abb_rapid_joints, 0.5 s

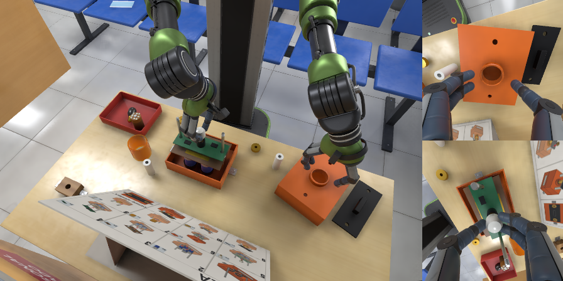R joints -26 24 63 28 -109 51, 508 33 151, 8 0 -100, 92 -38 7, 18, tips 0 -17 144, 12 17 146, -12 18 146. L joints 11 5 79 -34 -62 -118, 516 362 101, 0 -1 -100, 46 89 -1, 63, tips 0 41 146, 12 -39 147, -12 -39 147. Torso joints 805. Base. Camera 888 181 693, -54 -17 -82, -28 96 -2
T_ROB_R: MoveAbsJ [-25.6,23.8,62.6,28.3,-108.8,51.1], vmax, fine, tool0;
T_ROB_R: g_MoveTo 17.8;
T_ROB_R: Set_thumb [0.0,-17.5,144.3];
T_ROB_R: Set_index [11.5,17.2,145.6];
T_ROB_R: Set_middle [-11.5,17.6,145.7];
T_ROB_L: MoveAbsJ [11.3,5.3,79.1,-34.0,-61.7,-118.2], vmax, fine, tool0;
T_ROB_L: g_MoveTo 62.5;
T_ROB_L: Set_thumb [0.0,40.6,145.6];
T_ROB_L: Set_index [11.5,-39.0,146.9];
T_ROB_L: Set_middle [-11.5,-39.1,146.7];
Set_torso [805.3];
Set_base [0.0,0.0,0.0];

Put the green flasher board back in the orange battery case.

T_ROB_R: MoveAbsJ [-24.4,17.7,71.4,36.1,-92.6,81.3], vmax, fine, tool0;
T_ROB_R: g_MoveTo 3.1;
T_ROB_R: Set_thumb [0.0,3.1,135.8];
T_ROB_R: Set_index [11.5,2.1,139.7];
T_ROB_R: Set_middle [-11.5,-0.5,138.6];
T_ROB_L: MoveAbsJ [11.4,6.0,74.1,-35.4,-58.1,-115.4], vmax, fine, tool0;
T_ROB_L: g_MoveTo 62.2;
T_ROB_L: Set_thumb [0.0,40.5,145.7];
T_ROB_L: Set_index [11.5,-39.0,147.0];
T_ROB_L: Set_middle [-11.5,-39.0,146.8];
